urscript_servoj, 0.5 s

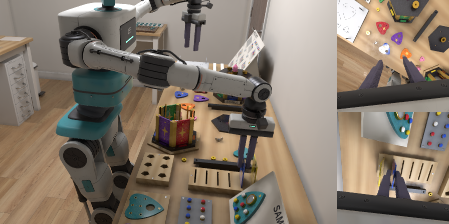R joints 93 30 -110 57 -78 76 -67, 601 -271 98, 0 0 -100, -100 -3 0, 14. L joints 133 80 -112 115 -74 106 -100, 350 390 287, -1 0 -100, 69 -72 0, 61. Torso joints 394. Base. Camera 471 -1092 683, -13 88 -46, 99 17 4
servoj([1.6206, 0.5183, -1.9188, 0.9965, -1.3540, 1.3263, -1.1619]) # right
rq_move(228) # right
servoj([2.3280, 1.3996, -1.9621, 2.0133, -1.2982, 1.8422, -1.7482]) # left
rq_move(134) # left
set_torso([0.394])
set_base([0.000, 0.000, 0.0000])

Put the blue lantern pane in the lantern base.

servoj([1.6057, 0.5125, -1.9193, 0.9821, -1.3572, 1.3128, -1.1686]) # right
rq_move(255) # right
set_base([0.000, 0.000, -0.0001])
